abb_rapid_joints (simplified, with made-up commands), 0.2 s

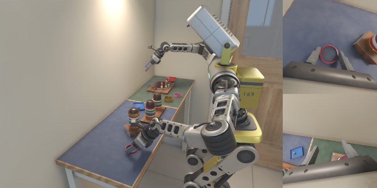R joints 114 76 -106 101 -94 55 15, 540 -379 195, 65 13 -74, 21 -98 1, 76. L joints 74 82 -99 124 39 -40 -125, 451 315 18, 66 -12 -74, -18 -98 0, 59. Torso joints 336. Base. Camera 190 1043 640, 24 -88 -41, -97 -25 -3
T_ROB_R: MoveAbsJ [113.6,76.2,-106.2,100.9,-93.7,54.8,15.1], v10, fine, tool0;
T_ROB_R: g_MoveTo 75.9;
T_ROB_L: MoveAbsJ [74.4,82.4,-98.8,123.7,38.7,-39.9,-124.9], v10, fine, tool0;
T_ROB_L: g_MoveTo 58.8;
Set_torso [335.6];
Set_base [0.0,0.0,0.0];

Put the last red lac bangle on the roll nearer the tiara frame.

T_ROB_L: MoveAbsJ [76.7,83.4,-97.0,125.4,43.4,-42.7,-127.9], v50, fine, tool0;
T_ROB_L: g_MoveTo 55.9;
Set_base [-0.2,0.0,0.0];
